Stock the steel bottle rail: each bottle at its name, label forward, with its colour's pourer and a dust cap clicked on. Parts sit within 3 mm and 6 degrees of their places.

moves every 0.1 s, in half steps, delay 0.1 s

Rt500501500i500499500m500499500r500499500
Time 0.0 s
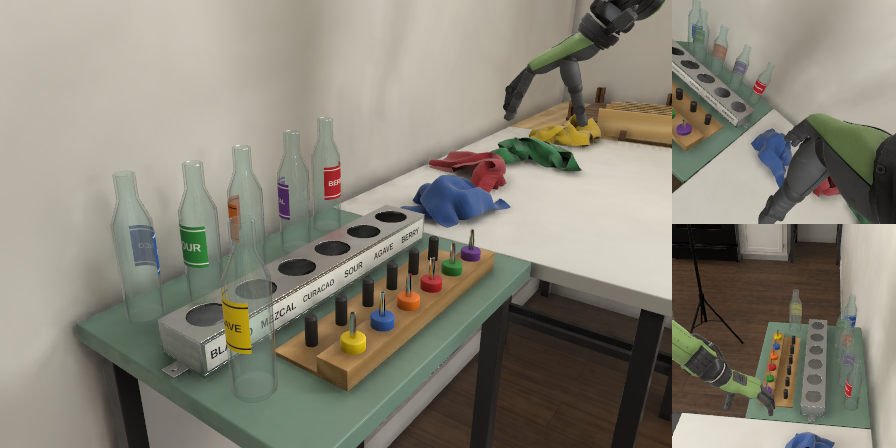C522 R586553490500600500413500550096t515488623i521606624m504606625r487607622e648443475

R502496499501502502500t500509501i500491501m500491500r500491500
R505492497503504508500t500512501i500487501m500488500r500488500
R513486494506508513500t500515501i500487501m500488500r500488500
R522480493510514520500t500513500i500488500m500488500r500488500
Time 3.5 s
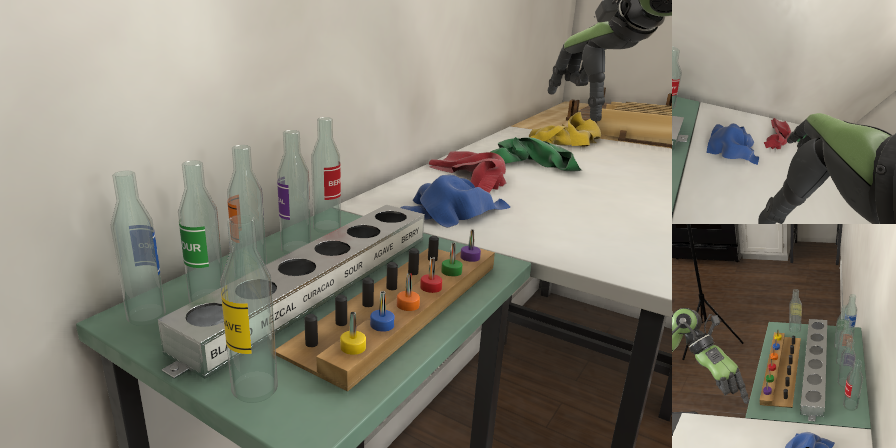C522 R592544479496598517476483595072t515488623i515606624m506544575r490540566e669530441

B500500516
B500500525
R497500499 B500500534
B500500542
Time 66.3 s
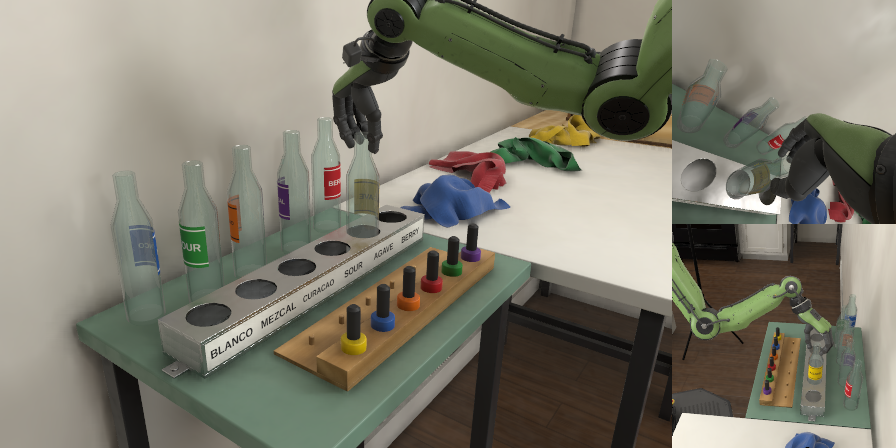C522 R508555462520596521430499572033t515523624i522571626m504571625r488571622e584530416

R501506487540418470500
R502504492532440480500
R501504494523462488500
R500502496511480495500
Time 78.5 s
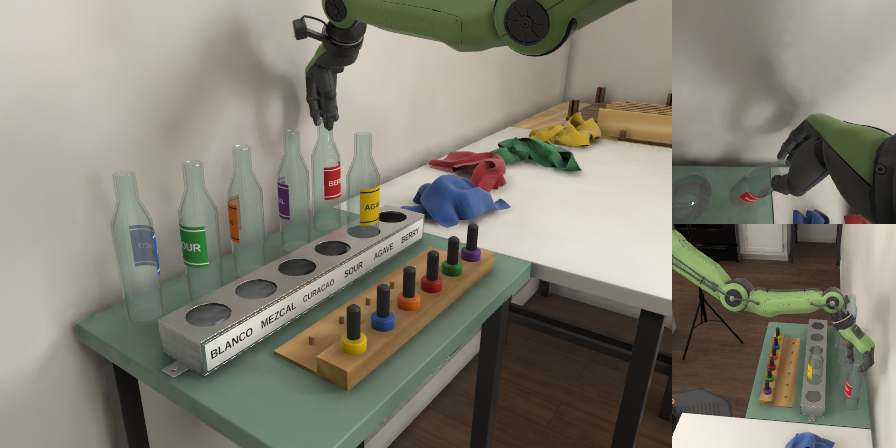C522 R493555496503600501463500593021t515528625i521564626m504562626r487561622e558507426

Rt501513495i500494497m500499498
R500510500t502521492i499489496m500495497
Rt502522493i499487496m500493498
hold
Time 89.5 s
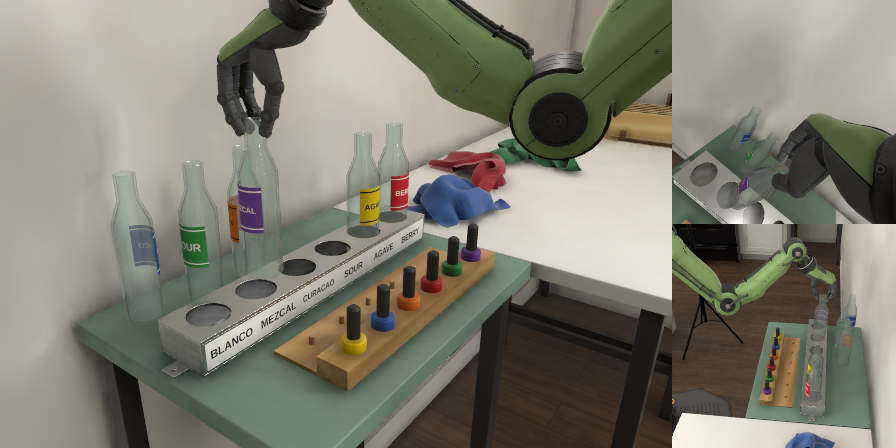C522 R472540420500600500413500549018t515529624i521562625m504563626r487556622e554530392

R494508480
R496506490498498501500
hold
hold
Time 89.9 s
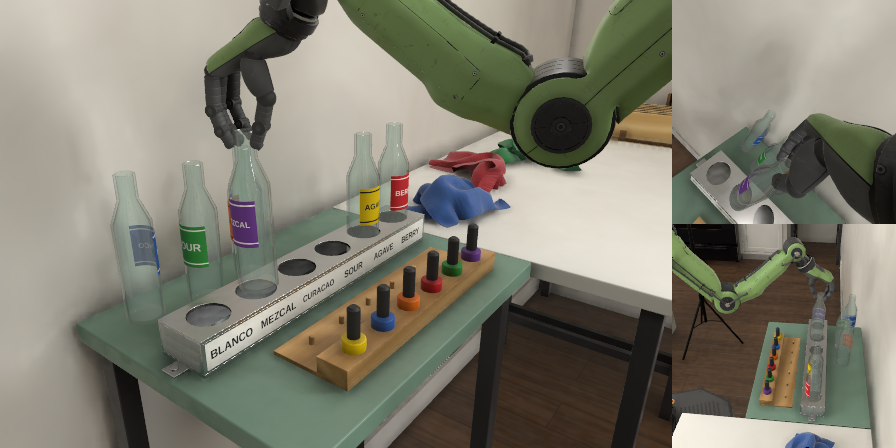C522 R471542416500600500411500545019t515529624i521562625m504563626r487556622e554530390

hold
R499496498
R496494500
R495496503
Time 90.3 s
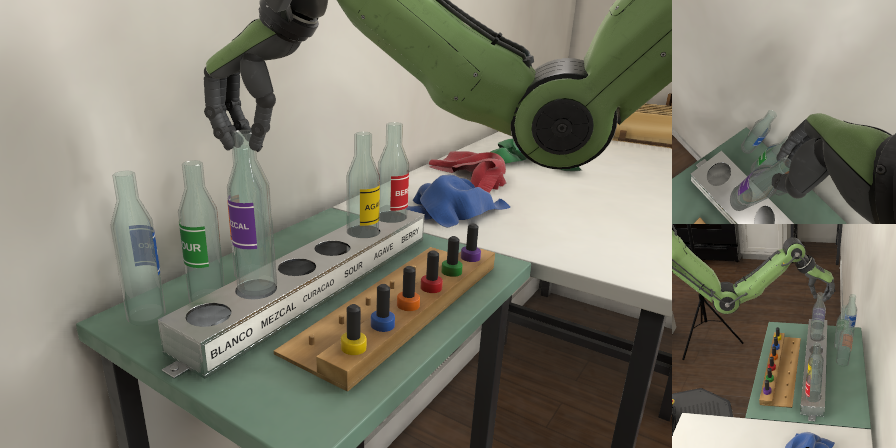C522 R470542416500600500411500545019t515529624i521562625m504563626r487556622e553530390

R497502502
R498508501
R500514500
R500518500
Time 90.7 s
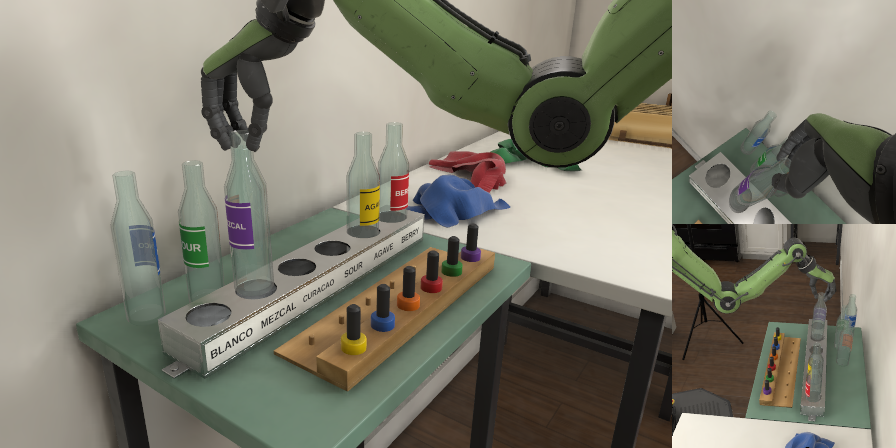C522 R470543417500600500411500545019t515529624i521562625m504563626r487556622e554530390

R502520499
R502512499
hold
hold
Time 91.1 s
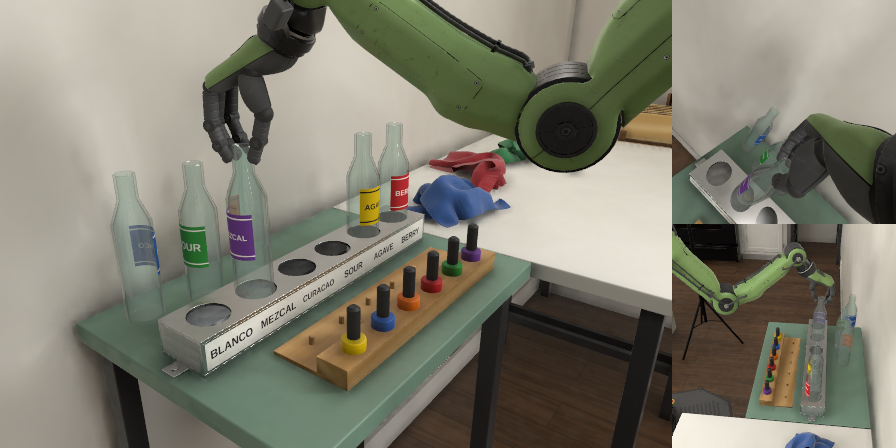C522 R470547417500600500411500545019t515529624i521562625m504563626r487556622e555531390

R502510496500498500500t501519494
R506524494t501517495i499488496
R506534491500496500500t501516495i499489496m500492497
R505536492502494499500t501516496i499490497
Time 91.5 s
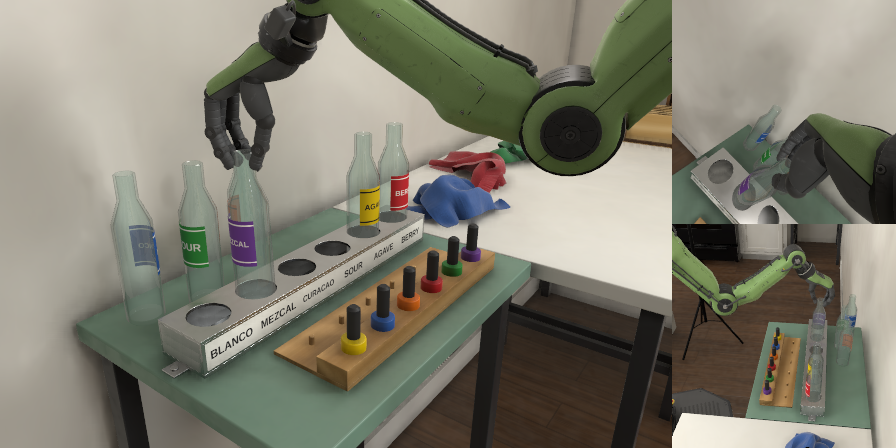C522 R470550416500600500410500544019t515529624i521562625m504562626r487556622e557533388

R503526493510482496500t501515496m500493497
R501512494519470493500
R500502493528456492500i500491497
R502502492535446492500
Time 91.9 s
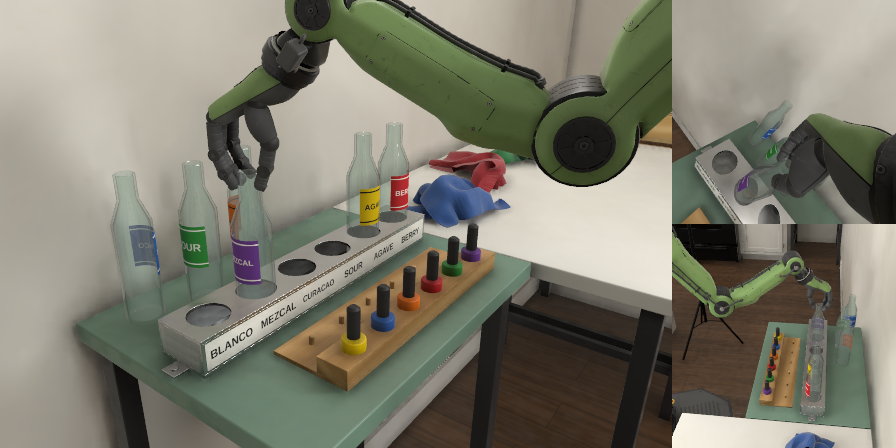C522 R471554415503599510404500529019t515528624i521562625m503562626r487556622e558534387

R503504493541444493500t500515496m501494498
R505504492544444498500
R505504492542450502500
R506504494538460504500i499492498m501493497
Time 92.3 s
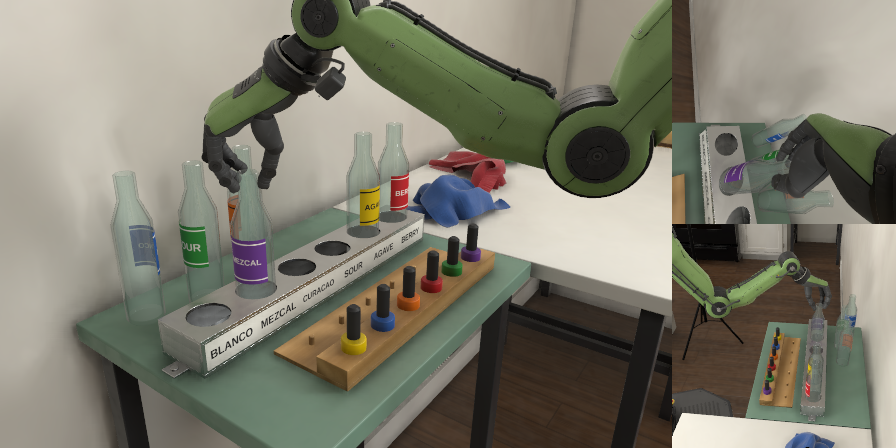C522 R471555414495592539401499489019t515528624i522561625m503562626r487556622e562538382

R503504498529472505500
R502504499518482503500
R500504500508492502500
R501502502
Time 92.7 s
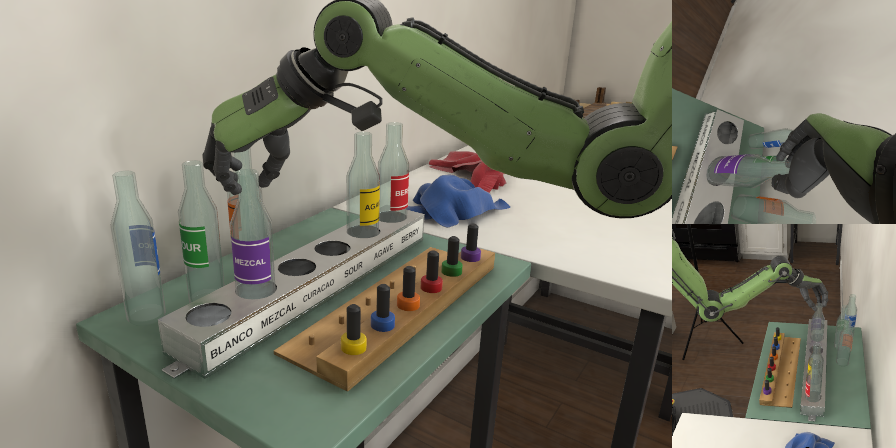C522 R471555414484583553404500470019t515528624i522562625m504563627r487556622e566540380

hold
R501502502
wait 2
Rt501507498i500496499m500496498
R499500503499502498500t499500500i500499500m500499500
R498500504491510496500t500499500i500502500m500502500r500502500
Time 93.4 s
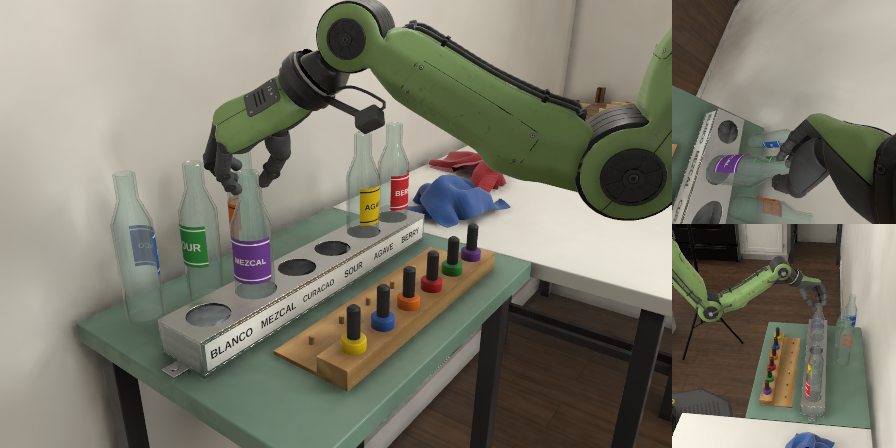C522 R472555414484583553404500470020t515527624i522562625m503563627r487556622e566540380

R496500505478520495500t500498500i500503500m500503500r500503500
R495498508462542496500t500497500i500504500m500504500r500505500
R495496510446562496500t500494500i500507500m500508499r500509500
R495496510440576502500t500497500m501506499r500509500
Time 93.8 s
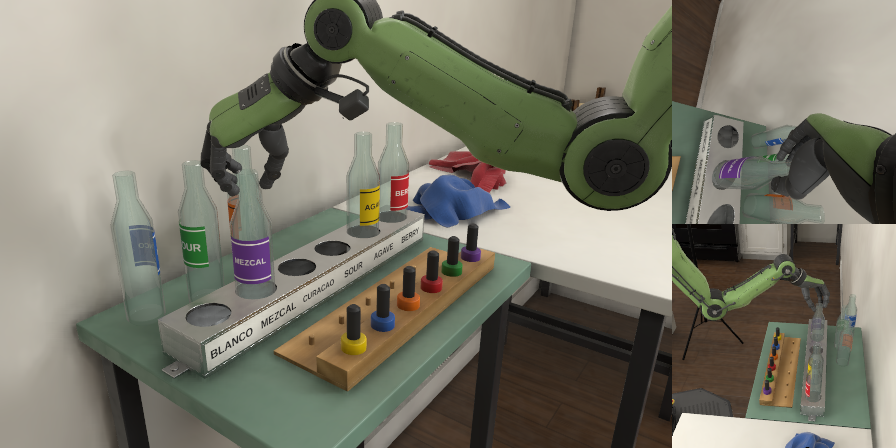C522 R471555415496593537400499492027t514524624i522566625m503567627r487560622e560536384

R497498511441584511500t501499500i499504500m501503499r500510500
R502500511445586521500r500506500
R506500510447586529500
R509502506451582538500t500501500
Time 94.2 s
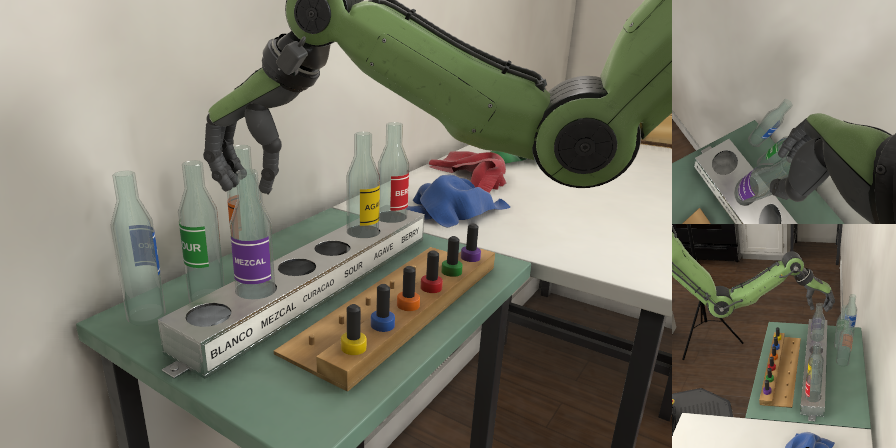C522 R471555415496600495414499551034t515522624i521571625m504572626r487571622e561535388

R509504506456572542500
R508504505469552536500m500499500
R507502503481530526500
R503500501491514515500
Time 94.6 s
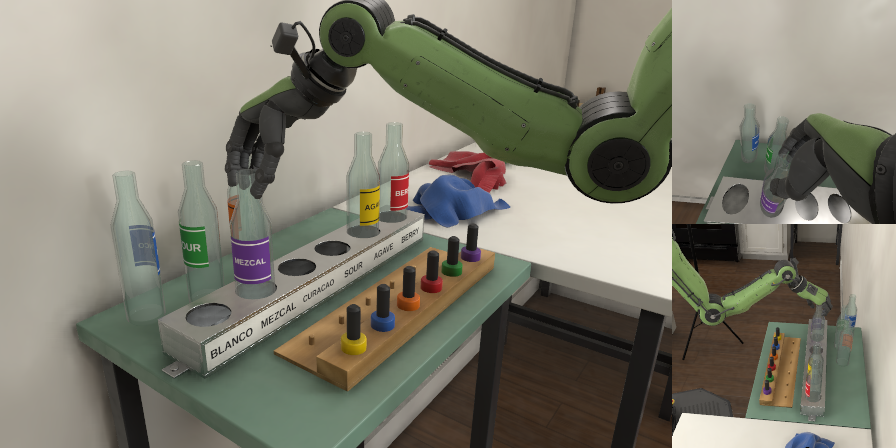C522 R471555416464590476445500584033t515523624i521571625m504571626r487571622e570540388

R500500500
hold
hold
hold
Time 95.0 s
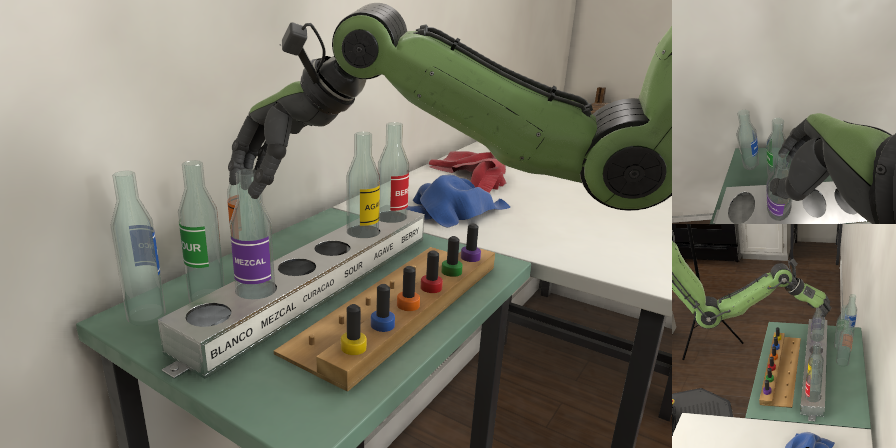C522 R471555416459588476449500586033t515523624i521571625m504571626r487571622e571540388

Rt500504500i500496500m500495500r500495500
Rt500512500i500488500m500488500r500488500
Rt500512500i500488500m500489500r500488500
Rt500503499i500499499m500499499r500495500
Rt501509497i500499498m500499498
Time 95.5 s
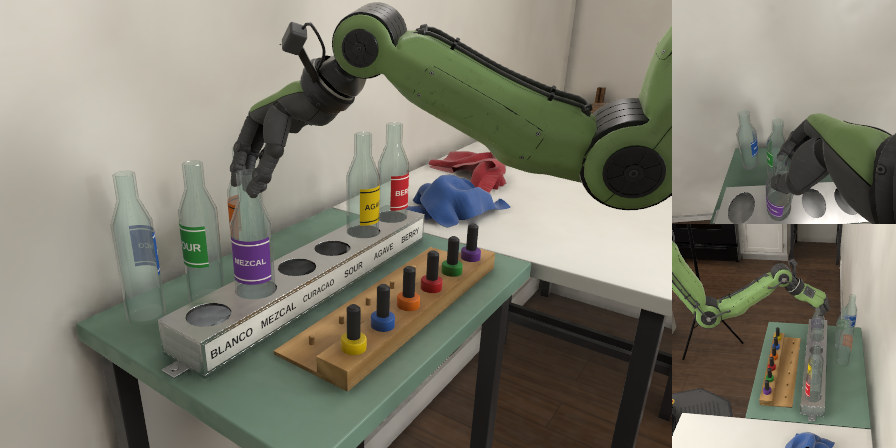C522 R471555416459588476449500586022t515527625i521564626m504564627r487560622e571540388

Rt501515494i500496497m500498497
Rt501515496i500493498m500495498
R500498500502496496500t501511497m500493498r500499500
R497498499505490490500t500508498i499493499m500494498
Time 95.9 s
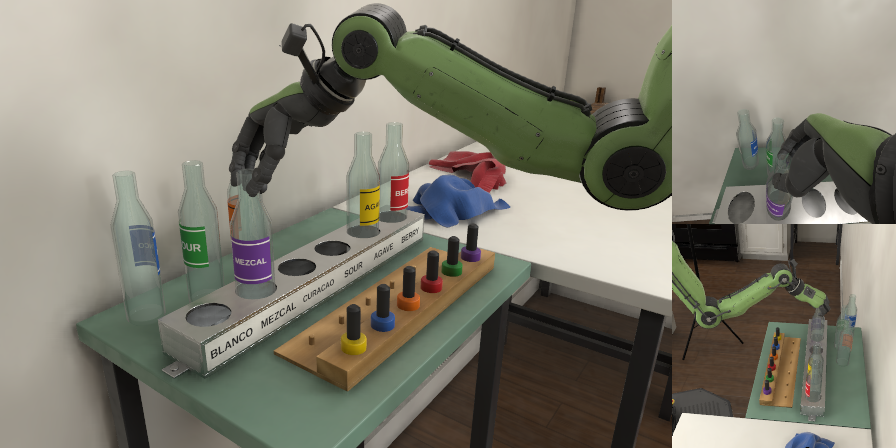C522 R472555416461589476448500585020t515530624i521565625m504566625r487561622e571540388

R494498499512480481500i499494499
R493498497519470474500
R492498495524460471500
R494498494529452470500
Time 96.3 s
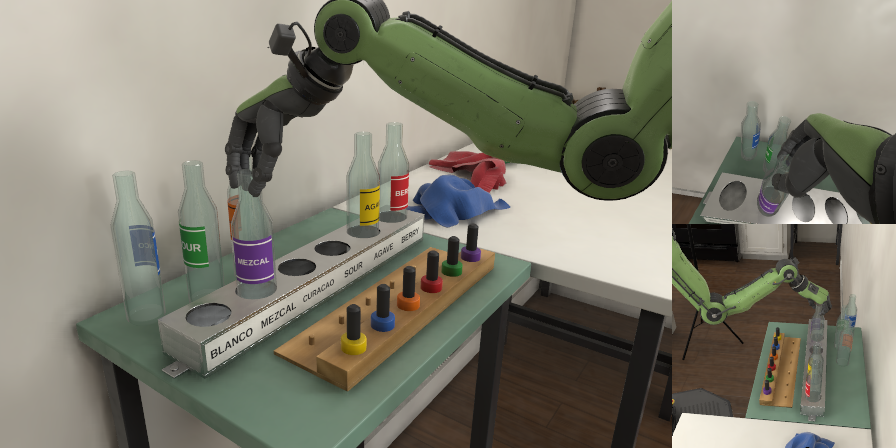C522 R471556416481596482431500573020t515530624i521564625m504565625r487560622e564537389

R494498494531446474500
R496498493533444477500
R497500492533444481500
R498500494534444486500
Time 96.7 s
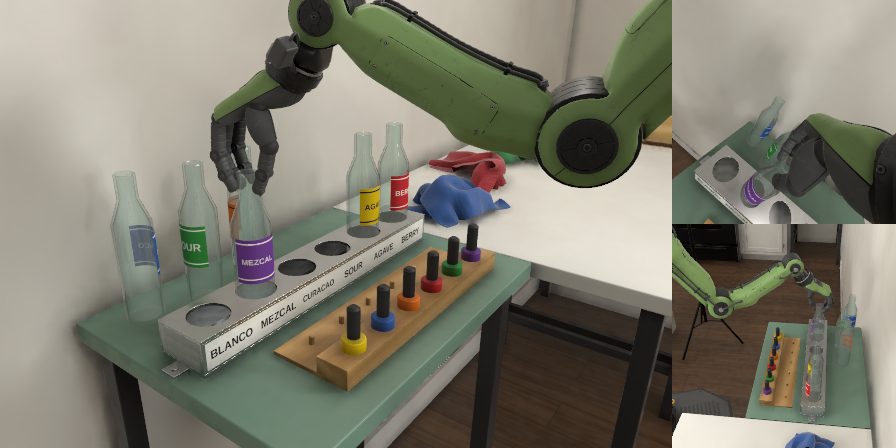C522 R471556415501600502408500540020t515530624i521564625m504565625r487560622e559534387

R500500493534448490500
R501500494529456494500
R502500496521470496500
R501500497513482499500
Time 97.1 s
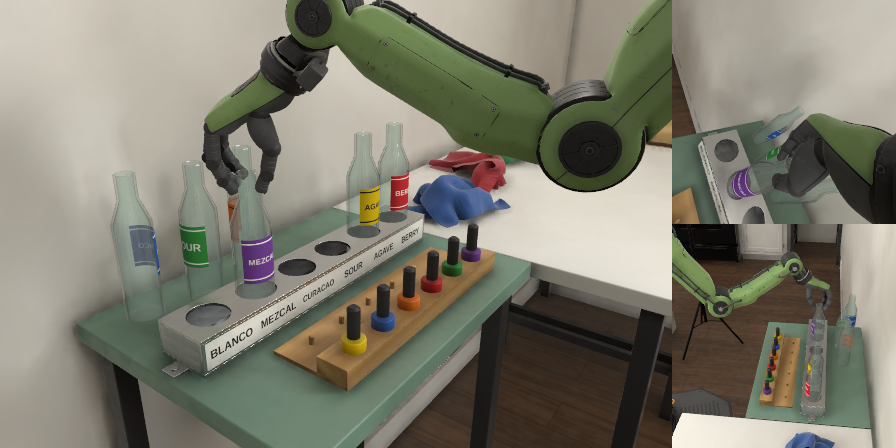C522 R471556415502597524400500509020t515530624i521564625m504565625r487560622e559535385

hold
hold
hold
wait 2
R500498500t500505499i500498499m500497499
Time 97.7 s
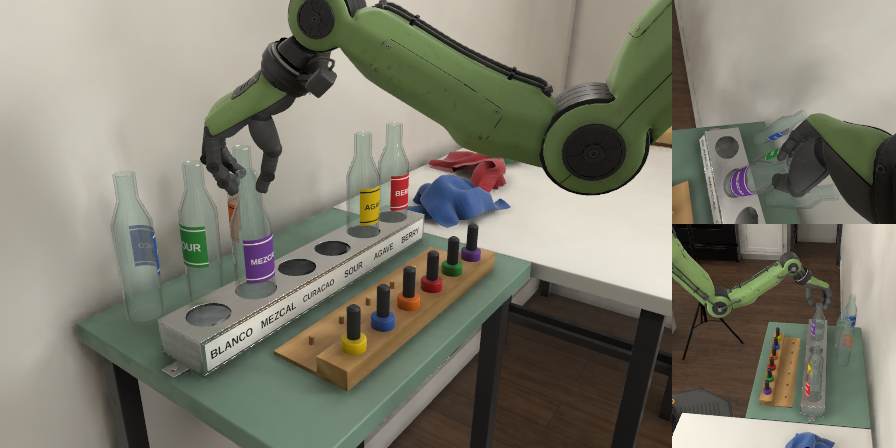C522 R471555415501597526400500506020t515529624i521564625m503565626r487560622e559535385

Rt500501500i500499500m500499500
R500496500t500498500i500502500m500502500r500502500
R500494500t500497500i500503500m500503500r500503500
R500484500t500496500i500504500m500504500r500505500
R500474500t500493500i500508500m500507500r500510500
R496458500t500487500i500514500m500513499r500515500
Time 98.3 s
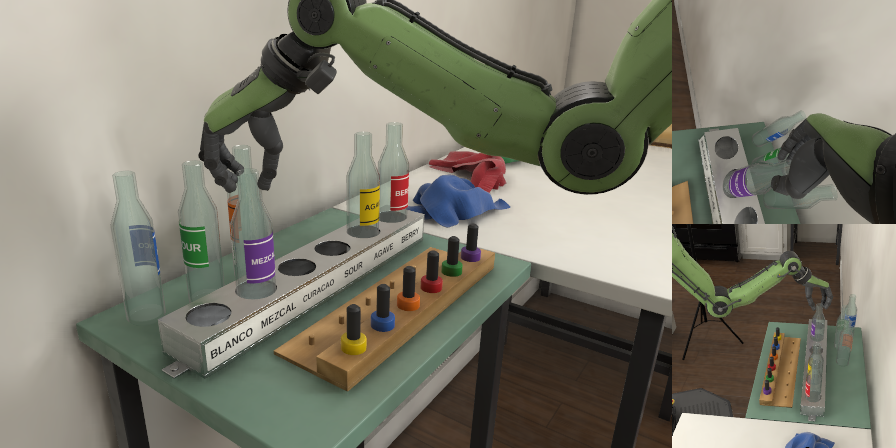C522 R471553415501597526400500506028t515525624i521568625m503569626r487564622e558535385

R489446502502498499500
R467456504502496499500t500492500i500507500r500510500
R442474506502492499500m501502500
R414492509502490499500
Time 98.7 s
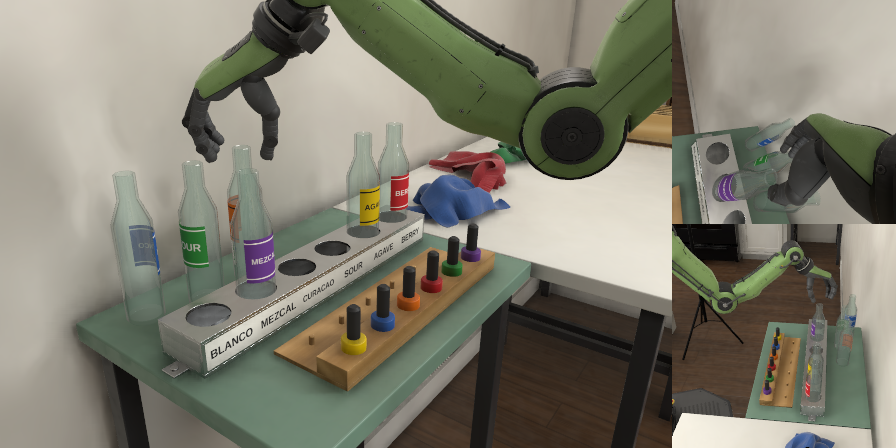C522 R466544415501596527400500504053t515513624i521580625m503581625r487580622e550529387

R394498512504488500500
R393500511506488501500
R399502509504488502500
R417504507504490502500
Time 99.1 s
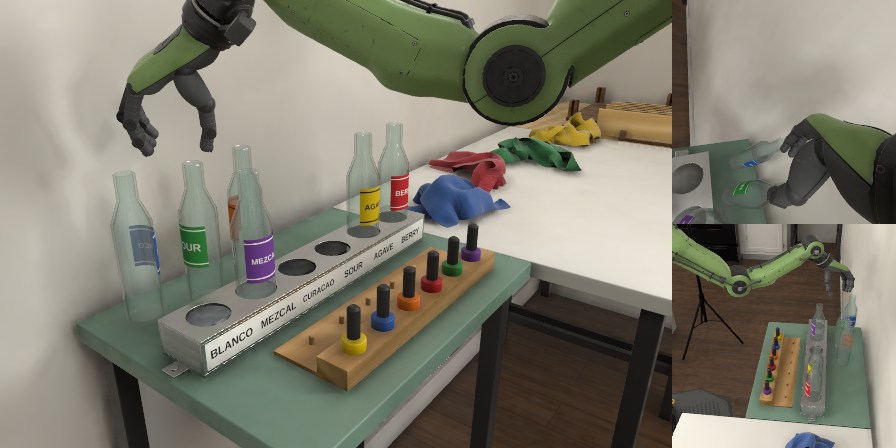C522 R445544418500596529400501495054t515512624i521581625m504581625r487581622e535513388

R430506506504492502500
R455514504
R478520502
R494518499
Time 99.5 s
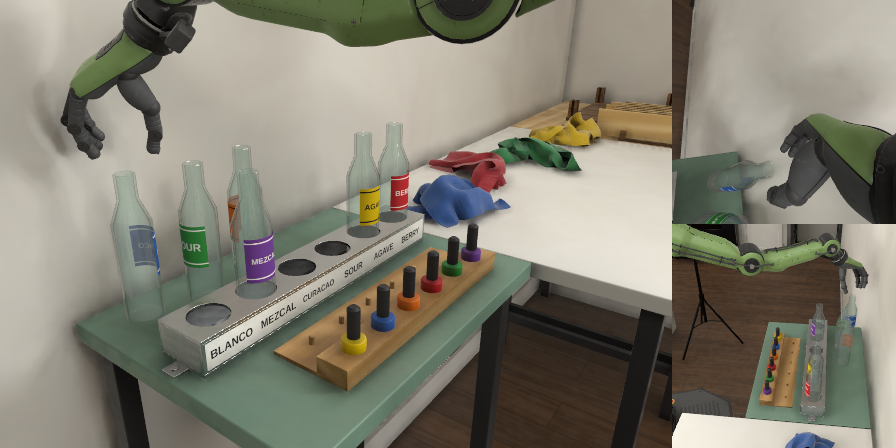C522 R433546419498595531400501491054t515512624i521581625m504581625r487581622e527499389

R499508498
hold
hold
hold
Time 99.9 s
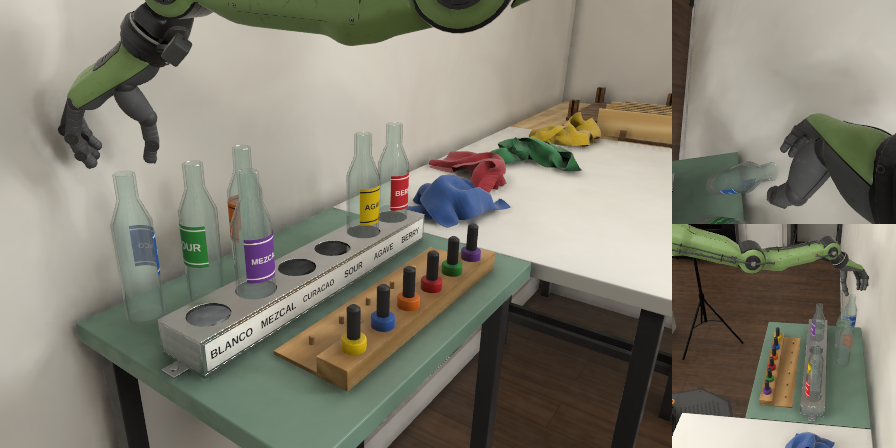C522 R432547419497595531400500491054t515512624i521581625m504581625r487581622e527499389

hold
R500510500t500504500i500497500m500498500r500497500
R499520498t500512500i500489500m500490500r500489500
R499530498t500513500i500488500m500489500r500488500
R499534498t500511500i500488500m500489500r500487499
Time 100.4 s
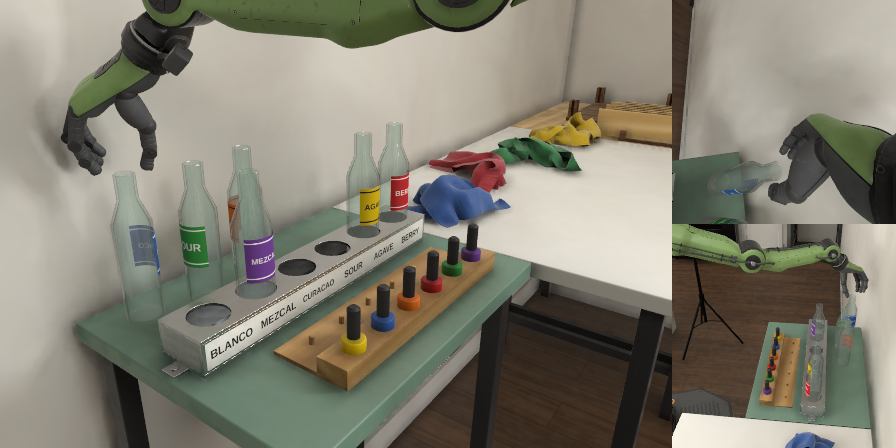C522 R432551419497595531400500491036t515522624i521571625m504573625r487572622e527499389

R500532500t500510500i500489500m500489500r500487499
R500526500t500510500i500490500m500489500r500494500
R500516500t500502500i500499500m500496500r500497500
Rt501508497i500498498m500501499
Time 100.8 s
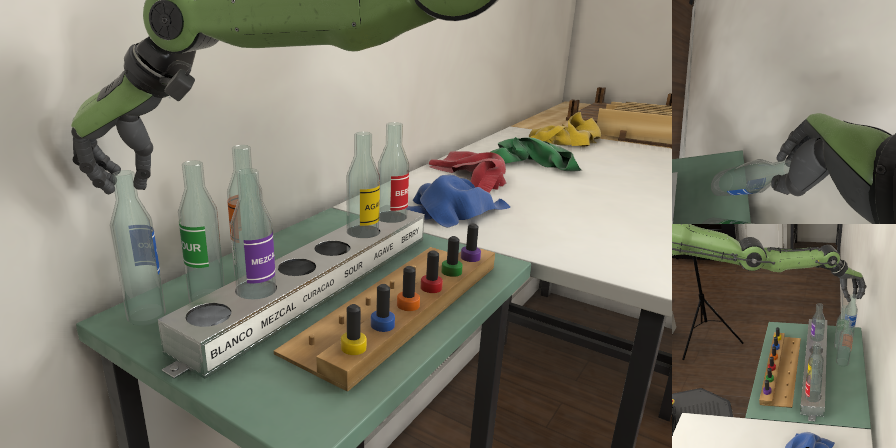C522 R432556419497595531400500491021t514527625i521562626m504564626r487562622e526496389

Rt502517494i500494497m500500498
Rt503522492i499489496m500496498
Rt502519494m500494498
Rt502518494i499487496m500492498r500498500
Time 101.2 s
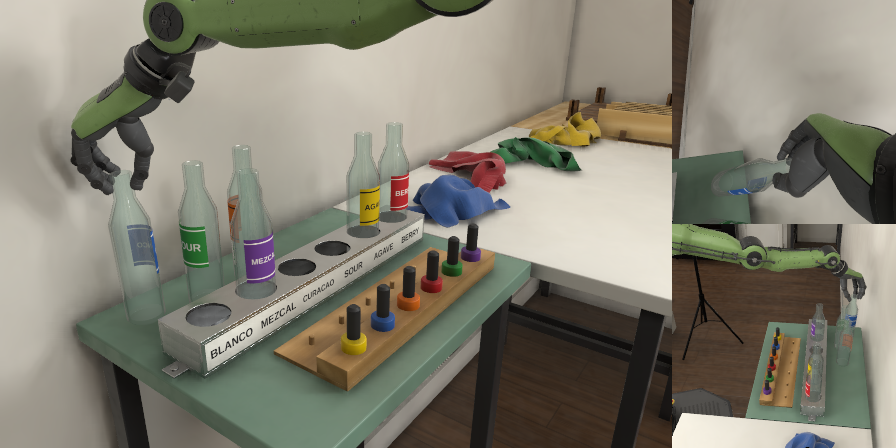C522 R432556419497595531400499491019t515531623i521564625m504566625r487561622e526496389

hold
R502506499
Rt502519494
hold
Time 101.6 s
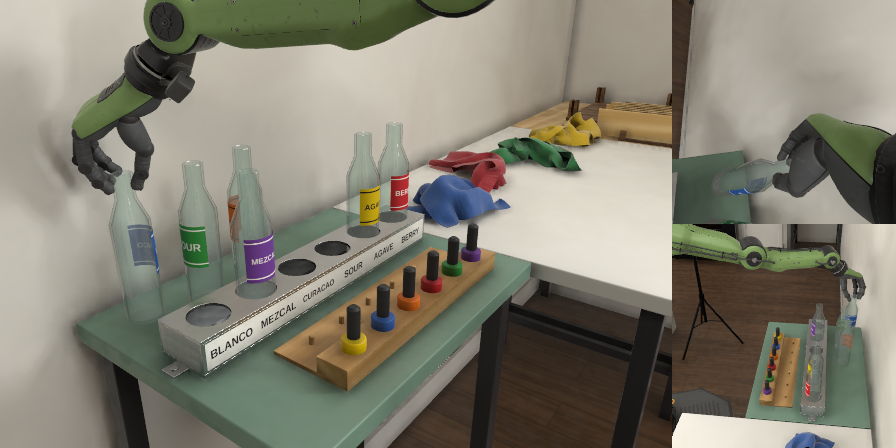C522 R432556419497595531400499491019t515531624i521563625m503565625r487559622e526496389

hold
R500502500
R500496500
R502482499
R503464498
R507446493500498500500
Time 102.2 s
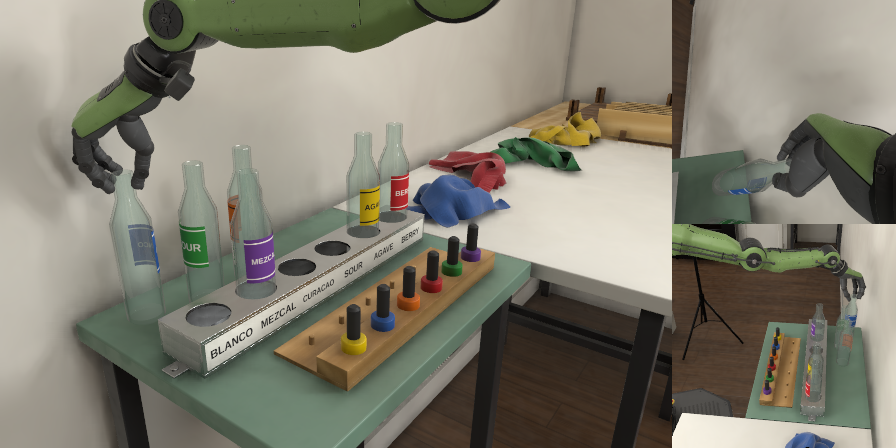C522 R432554419497595530400500491019t515531624i521563625m503565625r487559622e527499389

R516436488
R532442475500496500500
R548456463500494500500
R565472450500492500500
